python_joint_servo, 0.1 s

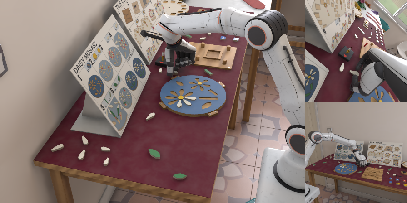R joints 27 29 84 -52 72 66, 600 -373 3, 2 13 -99, -15 -98 -13, 9, tips 24 45 155, 25 88 157, 9 62 105, -14 57 94, -31 55 85. Torso joints 321. Base. Camera 214 1032 969, 26 -75 -61, -95 -31 -3
arm.servo_j([0.470, 0.502, 1.465, -0.915, 1.261, 1.152])
arm.gripper.move(0.009)
arm.move_thumb(0.024, 0.045, 0.155)
arm.move_index(0.025, 0.088, 0.157)
arm.move_middle(0.009, 0.062, 0.105)
arm.move_ring(-0.014, 0.057, 0.094)
arm.move_little(-0.031, 0.055, 0.085)
torso.move(0.321)
base.move(0.000, 0.000, 0.000)

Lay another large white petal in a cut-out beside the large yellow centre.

arm.servo_j([0.469, 0.504, 1.469, -0.915, 1.255, 1.159])
arm.gripper.move(0.005)
arm.move_index(0.026, 0.082, 0.157)
arm.move_little(-0.030, 0.055, 0.085)
